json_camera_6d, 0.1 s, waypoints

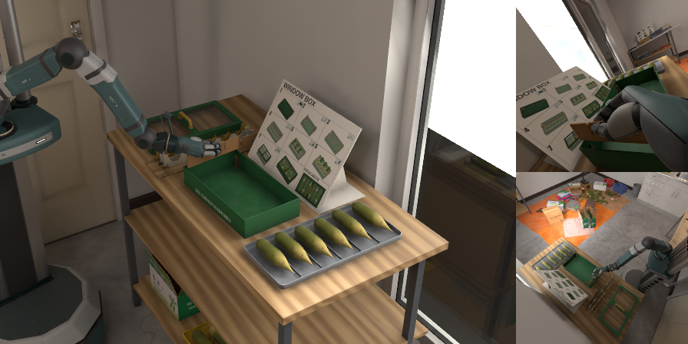R -136 -87 2419, 79 -5 61, 58 42 -70, 0, tips 16 41 124, 21 54 124, 5 53 124. Base. Camera 2199, 0 -84 -54
{"arm": {"position": [-0.136, -0.087, 2.419], "rotation": [0.220, -0.906, -0.361, 0.576, 0.420, -0.701], "gripper": 0.000, "thumb": [0.016, 0.041, 0.124], "index": [0.021, 0.054, 0.124], "middle": [0.005, 0.053, 0.124]}, "base": [0.000, 0.000, 0.000]}

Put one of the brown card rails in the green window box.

{"arm": {"position": [-0.140, -0.079, 2.421], "rotation": [0.229, -0.907, -0.353, 0.577, 0.418, -0.702], "gripper": 0.000, "thumb": [0.017, 0.053, 0.119], "index": [0.021, 0.047, 0.122], "middle": [0.005, 0.047, 0.121]}, "base": [-0.001, 0.000, 0.000]}
